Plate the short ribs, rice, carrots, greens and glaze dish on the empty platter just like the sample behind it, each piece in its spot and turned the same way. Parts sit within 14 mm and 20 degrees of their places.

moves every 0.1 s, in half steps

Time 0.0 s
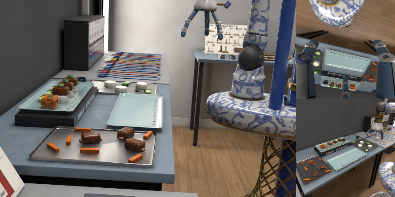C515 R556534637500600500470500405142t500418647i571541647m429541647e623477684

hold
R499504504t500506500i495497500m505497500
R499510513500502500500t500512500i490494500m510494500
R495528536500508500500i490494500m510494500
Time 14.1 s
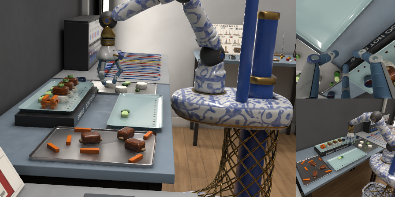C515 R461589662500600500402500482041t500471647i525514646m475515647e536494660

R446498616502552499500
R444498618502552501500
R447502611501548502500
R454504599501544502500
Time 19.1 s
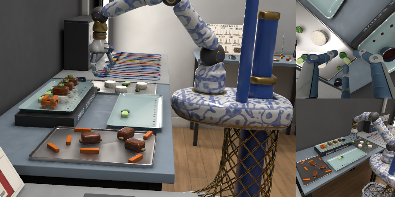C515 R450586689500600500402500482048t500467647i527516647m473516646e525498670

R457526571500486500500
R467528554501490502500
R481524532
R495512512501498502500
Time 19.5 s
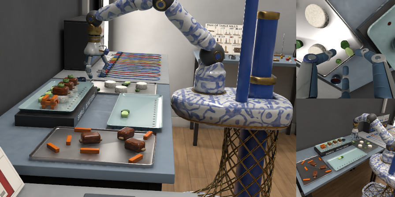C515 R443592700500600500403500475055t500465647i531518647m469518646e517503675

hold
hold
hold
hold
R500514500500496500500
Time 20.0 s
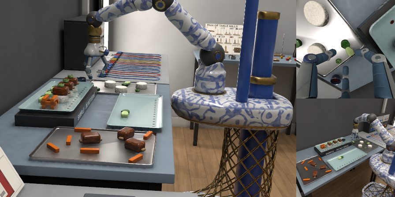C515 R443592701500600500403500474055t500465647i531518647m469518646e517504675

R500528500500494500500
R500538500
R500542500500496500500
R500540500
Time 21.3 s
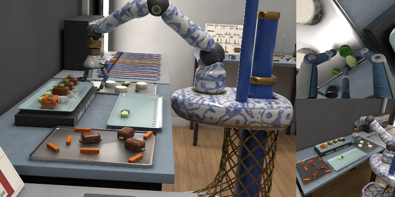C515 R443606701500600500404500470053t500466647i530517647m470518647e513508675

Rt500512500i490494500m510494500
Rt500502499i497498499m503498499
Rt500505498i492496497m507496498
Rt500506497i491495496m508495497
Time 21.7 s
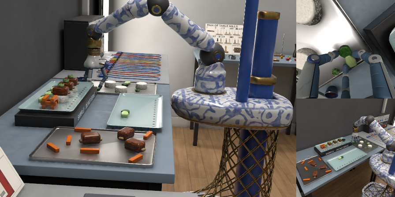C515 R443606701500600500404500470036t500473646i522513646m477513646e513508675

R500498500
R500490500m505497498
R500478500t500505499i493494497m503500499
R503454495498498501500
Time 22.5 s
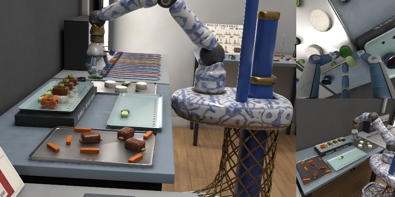C515 R448590691499600500413500451032t500476646i521513646m480510645e521499674

R556486398499432498500i494493497m503501499e557462475
R560496391499428498500e557468473
R561498387500426500500
R562500391500426500500
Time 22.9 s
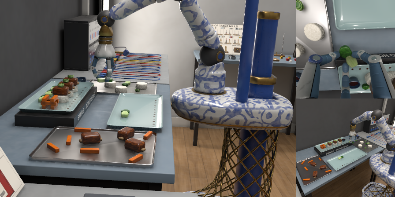C515 R460589668499600500450499414032t500475646i522513646m481511644e533492669

R562500391500426500500
R560500391500428500500i494493497m502502500
R560500391499428498500
R560508391499428498500m501503500
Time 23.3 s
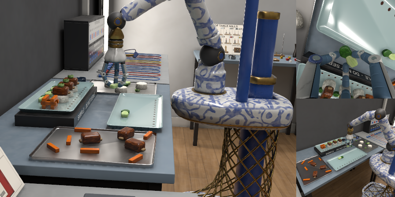C515 R472589645500600500501500400032t500475646i522513646m481511645e542488666

R559518393500430500500m502501500
R553536403500434500500e510510466
R545548418500444500500
R529540447498464501500
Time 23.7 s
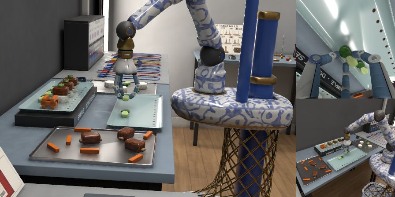C515 R483597625500600501544501410032t500476646i522513646m481512645e544490660

R515524471498482501500
R506510490
Rt500503499i496495498m498503501
hold
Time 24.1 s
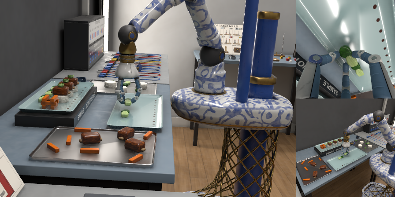C515 R484599623499600500548500412033t500475646i522513646m481512645e543491658

Ri495494498
Ri494494498m500501500
hold
R500504500
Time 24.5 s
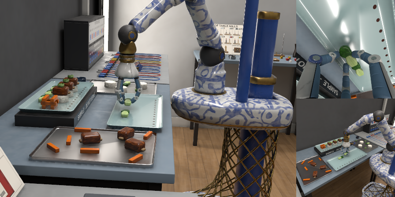C515 R484599623499600500548500412034t500475646i522513646m479513646e543491658

R498512501500504500500
R498520501
R498522501
R500520500
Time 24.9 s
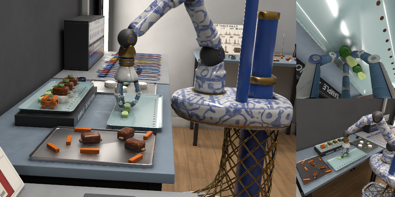C515 R483604623499600500546500411034t500475646i522513646m479513646e542492657

R500516500
R500510500
hold
hold
hold
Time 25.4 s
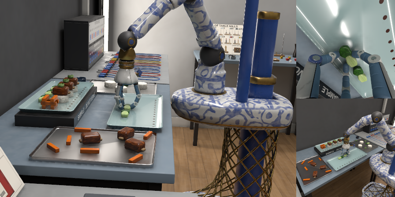C515 R483605623499600500546500411034t500475646i522513646m479513646e541493656

Rt500501500i497498499
Rt500501500i499500500
Rt500499500i501500500m499501500
Rt500498500i502501500m498501500
hold
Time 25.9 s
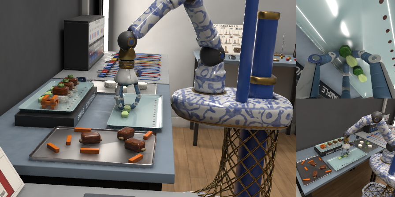C515 R483605623499600500546500411037t500473646i524514646m478514646e541493656

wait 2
Rt500499500m499500500
R500494500i501500500m498500501
R500486500
R501468502500502500500t500499500
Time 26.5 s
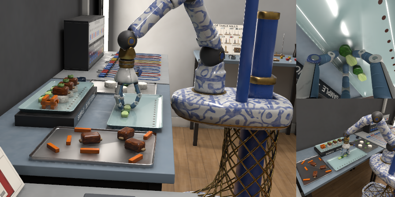C515 R484604623499600500546500411040t500472647i525514646m476514646e541493656

R500446506500506500500m499500500
R499442521499518498500
R500456539499534498500
R498474556500552500500
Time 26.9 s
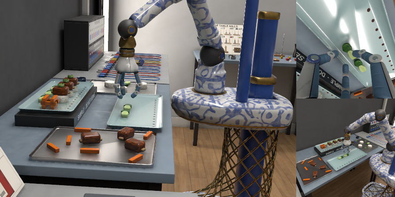C515 R483594627500600500534500406041t500471647i525514646m475514646e545488661

R498488571502564499500
R498498577501572498500e515488517
R498502579501574498500e512490515
R498500579502574499500e511490518
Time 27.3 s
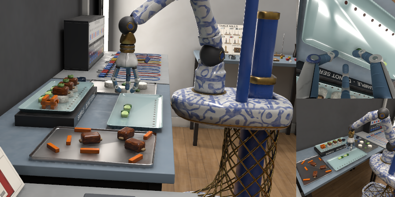C515 R483593643500600500485500401041t500471647i525514646m475514646e549485666

R497498582500574500500e509490520
R496500580500574500500
R496500580502574499500
R498500579501572498500
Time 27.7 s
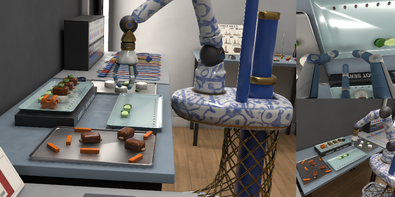C515 R483592660500600500436500424041t500471647i525514646m475514646e550484670

R498500579501572498500
R498500579502572499500
R498500579502572499500
R496500578500572500500
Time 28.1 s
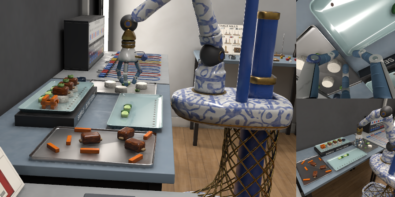C515 R483592677500600500406500467041t500471647i525514646m475514646e550483674

R496500578500574500500e487504499
R496502580502574499500
R498502579501574498500
R497500582501572498500
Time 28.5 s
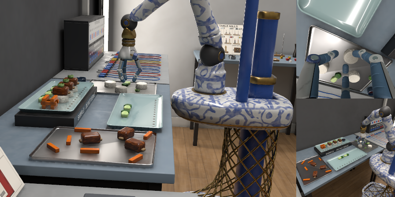C515 R482593694501600500402501520041t500471647i525514646m475514646e547484674

R497498582500574500500
R496500580502574499500
R496500580502572499500
R496500580502574499500e464520497
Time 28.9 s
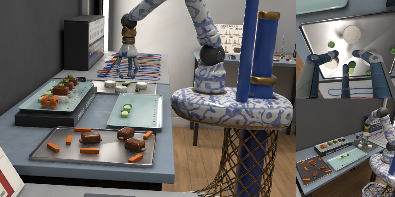C515 R482592711501600500427501568041t500471647i525514646m475514646e541486675

R498500579500572500500e460522498
R497500573500568500500
R497500567502560499500
R499500550502544499500
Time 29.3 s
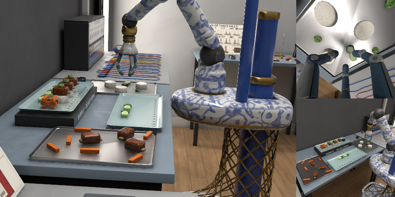C515 R482592726501600500468501595041t500471647i525514646m475514646e532491676

R499500527500526500500
R499498513501512502500
R499498504
hold
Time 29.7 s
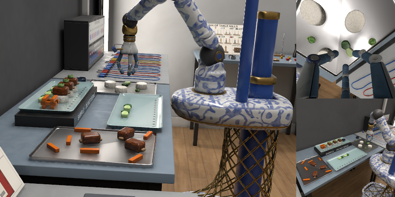C515 R482592730500600500480500598041t500471647i525514646m475514646e530492677

hold
R501514502502498499500t500497500i503502500m497502500
R503530503502496499500t500493500i506504500m494504500
R503540503t500494500
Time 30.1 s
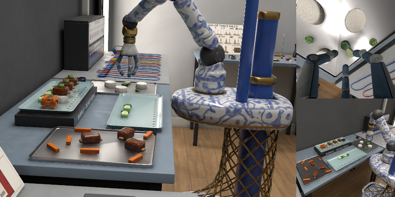C515 R482595731500600500479500598047t500468647i527515646m473516647e529493677

R502542501500496500500m496502500
R500540500500498500500
R500536500
R500528500
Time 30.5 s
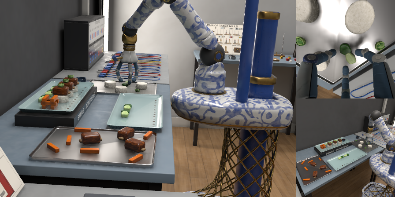C515 R482604731501600500477500597055t500465647i531518646m469518647e525496678

R500518500
R501508502
hold
hold
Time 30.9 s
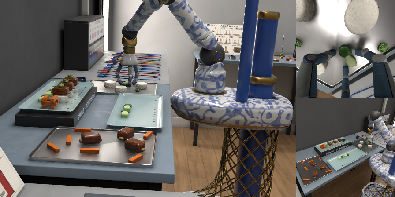C515 R482606731500600500477500597055t500465647i531518646m469517646e523497678

hold
Rt500505500i495497500m505498500
Rt500511500i491494500m510495500
Rt500512500i490494500m510494500
Rt500503499i496498499m503498499
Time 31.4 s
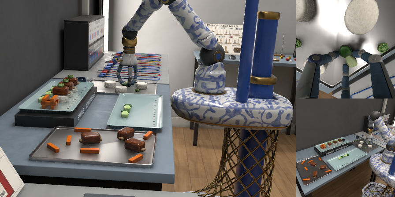C515 R482606731500600500477500597036t500474647i523514647m478513647e523497678

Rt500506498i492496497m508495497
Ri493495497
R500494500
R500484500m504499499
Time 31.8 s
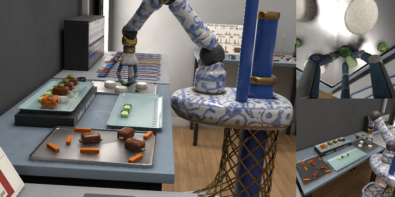C515 R482606731500600500477500597032t500476646i522513646m481510645e524496678

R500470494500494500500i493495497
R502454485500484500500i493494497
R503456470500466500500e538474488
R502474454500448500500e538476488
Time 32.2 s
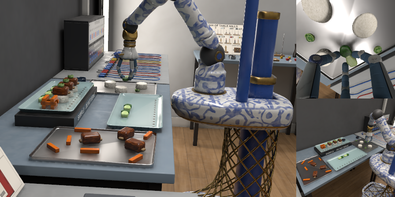C515 R482598727500600501461499592031t500476646i522513646m482510645e530492677

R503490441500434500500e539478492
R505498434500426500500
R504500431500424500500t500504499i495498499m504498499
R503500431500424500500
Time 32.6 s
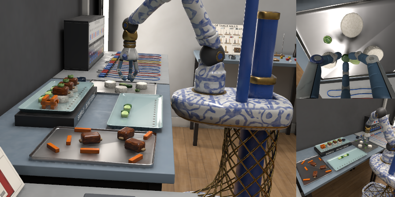C515 R482597713500600501419499559020t500481644i515508643m485509644e538488675

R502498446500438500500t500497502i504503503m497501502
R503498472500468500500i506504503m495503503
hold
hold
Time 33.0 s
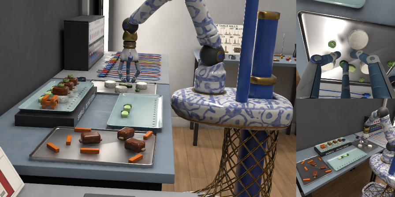C515 R483597707500600501409499541029t500477647i519511646m481511646e542486676

R500488506500494500500t500499500i502501501m498501500
R498478517500486500500t500493500i506504501m493503500
R495478543500470500500t500488500i511506500m489506500
R492482564498454501500t500489500
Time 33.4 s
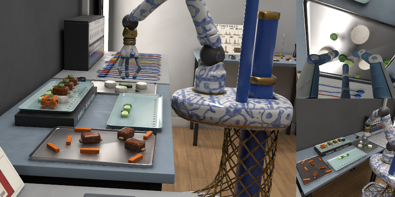C515 R482593713500600501403499526045t500469647i526515647m474515647e542485678

R491490575498446501500m493504500
R491496575500446500500i503502500
R493500552500462500500
R497500528500478500500
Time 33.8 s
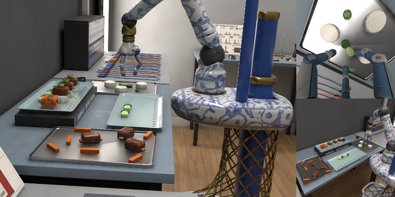C515 R481592726500600499400500493055t500465647i531518646m469518647e538486686

R499498511
R499498504
hold
hold
R500512500
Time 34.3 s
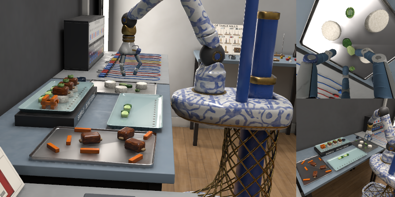C515 R481592727500600500400500491055t500465647i531518646m469518647e537486687

R500526500501498502500
R499534498
R502534499
R500534500
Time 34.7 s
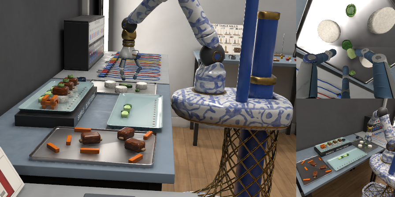C515 R481599727500600500400500490055t500465647i531518646m469518647e534488687

R500530500
R500524500
R501516502
hold
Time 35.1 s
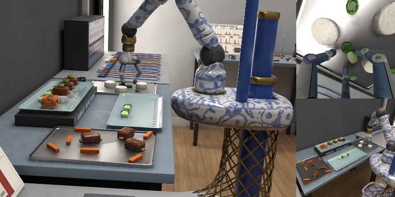C515 R481604727500600500400500490055t500465647i531518646m469518647e531490687

R503502503
R507500511
R508498516
R507498519
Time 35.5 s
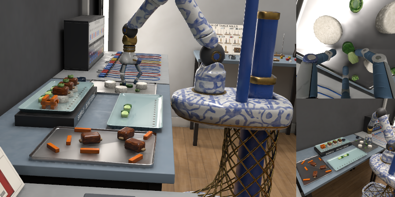C515 R482604729499600500400499490055t500465647i531518646m469518647e531490688

R507500519
R506500515
R504500509
hold
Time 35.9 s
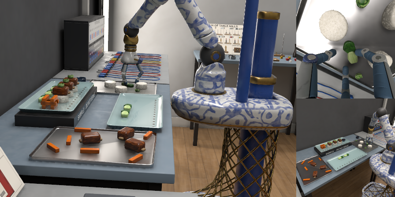C515 R483604732499600500400499490055t500465647i531518646m469518647e531490690

hold
hold
R500492500
R500480500
R499460498502506499500e519490487
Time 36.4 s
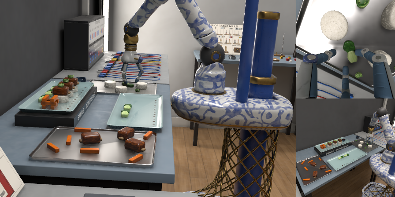C515 R483602732499600500400499490055t500465647i531518646m469518647e532489690

R499446498500514500500
R498452494500530500500
R498468492499546498500
R495484489499558498500
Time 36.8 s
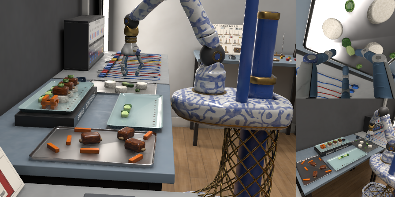C515 R483593731500600501401499511055t500465647i531518646m469518647e537486687

R494496487499566498500
R496500486500570500500e488508472
R496500486500570500500
R496500486500570500500
